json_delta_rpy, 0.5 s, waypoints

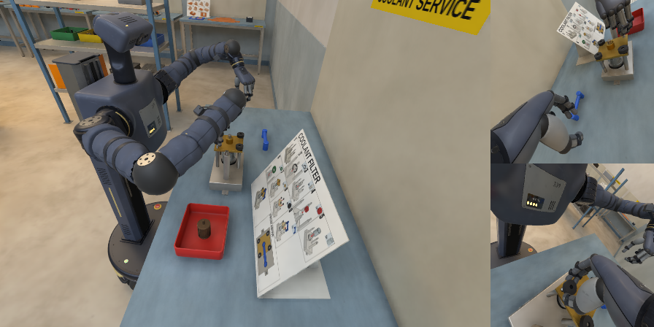R 393 -48 1016, 0 0 -100, -55 84 0, 22, tips 14 27 124, 24 64 126, 6 64 125, -10 43 56, -22 42 51. L 429 299 1043, 0 0 -100, -75 66 0, 33, tips 15 -22 124, 24 -71 125, 7 -71 125, -9 -40 66, -21 -39 60. Base. Camera 571 -768 1497, -7 78 -62, 99 14 6

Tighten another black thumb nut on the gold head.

{"right": {"position": {"x": -1.4, "y": -0.2, "z": -4.6}, "rotation": {"roll": -0.1, "pitch": 0.0, "yaw": -0.6}, "grip": 0.08, "thumb": {"thumb_x": 1.9, "thumb_y": 18.0, "thumb_z": -5.0}, "index": {"index_x": -2.2, "index_y": -10.9, "index_z": -2.9}, "middle": {"middle_x": 0.0, "middle_y": -7.6, "middle_z": -3.1}, "ring": {"ring_x": 0.1, "ring_y": -0.4, "ring_z": 0.0}, "little": {"little_x": 0.5, "little_y": -0.3, "little_z": 0.2}}, "left": {"position": {"x": 0.1, "y": -0.4, "z": 0.0}, "rotation": {"roll": 0.1, "pitch": 0.1, "yaw": 0.1}, "thumb": {"thumb_x": 0.7, "thumb_y": -0.2, "thumb_z": 0.0}, "index": {"index_x": 0.0, "index_y": -0.4, "index_z": 0.1}, "middle": {"middle_x": 0.0, "middle_y": -0.1, "middle_z": 0.0}, "ring": {"ring_x": -0.1, "ring_y": -0.5, "ring_z": -0.6}, "little": {"little_x": -0.3, "little_y": -0.5, "little_z": -0.8}}, "base": {"forward": 0.1, "left": -0.1, "turn_left": 0.0}}
